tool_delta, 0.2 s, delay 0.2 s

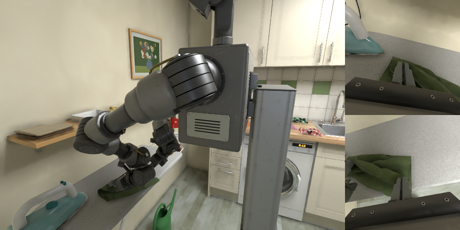R -125 499 880, -55 80 26, 44 1 90, 2. L -288 509 765, -81 44 40, 44 0 90, 5. Base. Camera 1451, 0 23 97, 100 1 0

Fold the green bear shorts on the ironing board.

R500501500499500499511 L500499501500500500515 B500500500
